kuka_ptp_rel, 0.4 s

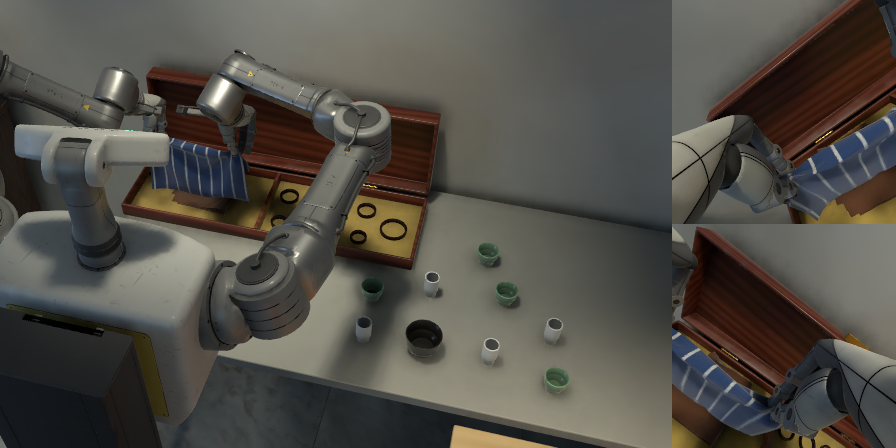R joints 88 30 -77 81 -121 74 -107, 681 38 189, -5 0 -100, 100 1 -5, 0, tips 17 43 134, 26 53 135, 7 54 135, -11 52 132. L joints 98 63 -119 113 49 -44 94, 685 233 170, -5 0 -100, -100 0 5, 0, tips 17 -43 134, 26 -56 136, 4 -51 135, -11 -51 131. Torso joints 740. Base. Camera -617 -496 1382, 68 16 -72, 24 -97 2

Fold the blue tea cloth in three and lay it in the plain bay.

R: PTP_REL {A1 -1.49, A2 0.24, A3 -0.21, A4 4.54, A5 -2.71, A6 1.44, A7 3.95}
L: PTP_REL {A1 -2.13, A2 1.24, A3 -0.54, A4 3.56, A5 -6.84, A6 -1.48, A7 5.22}
